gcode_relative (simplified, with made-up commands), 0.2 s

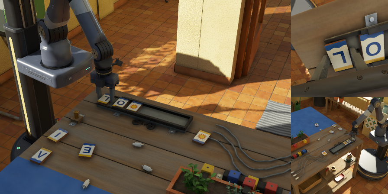R 458 -98 25, 1 0 -100, 99 17 1, 51. Base. Camera 1416 -1128 962, -49 67 -56, 81 59 0

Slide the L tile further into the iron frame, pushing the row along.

G91 G1 X6.0 Y1.4 Z1.5
